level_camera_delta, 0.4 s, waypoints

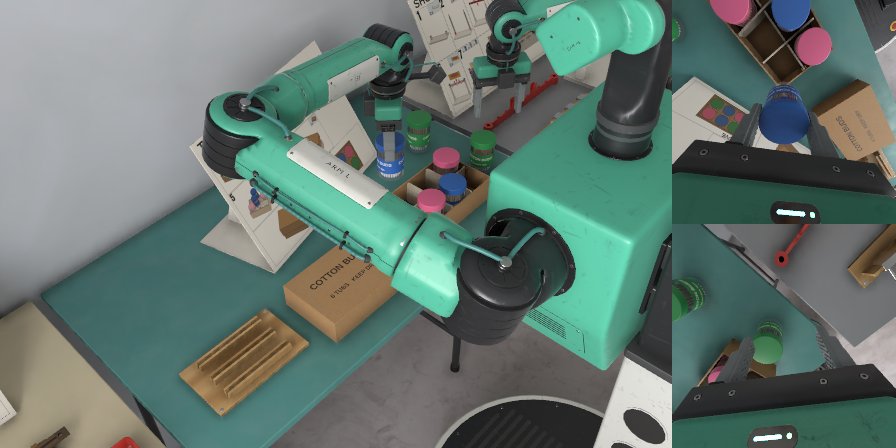R 292 900 1302, 0 100 -1, 99 0 11, 78. L 49 837 1109, 1 100 -1, -5 -1 -100, 55. Base. Camera 1028, -4 68 73, 100 7 0

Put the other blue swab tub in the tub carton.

R500500500 L572512545501494501494 B500500500
